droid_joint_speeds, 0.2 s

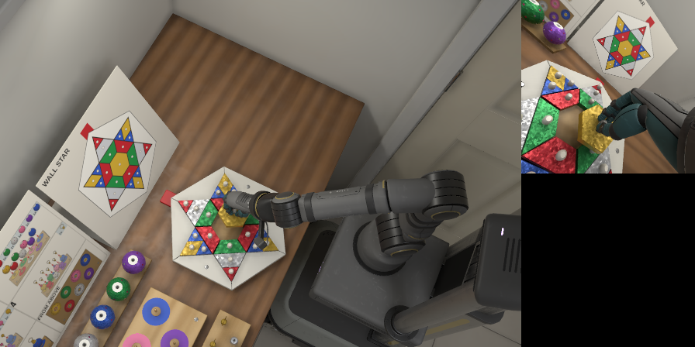R joints -32 -8 -5 124 -38 37 60, 434 131 77, 3 0 -100, 99 -14 3, 3, tips 13 31 105, 20 45 106, 5 48 105. Torso joints 383. Base. Camera 324 559 1461, 7 -37 -93, -90 -43 11

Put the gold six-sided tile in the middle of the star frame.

[-0.05, 0.12, 0.12, -0.09, -0.06, 0.03, 0.18, 1.00, 0.000, 0.000, 0.000, 0.000, 0.000, 0.000, 0.000, 0.000, 0.000, 0.000, 0.000, 0.000, 0.00]
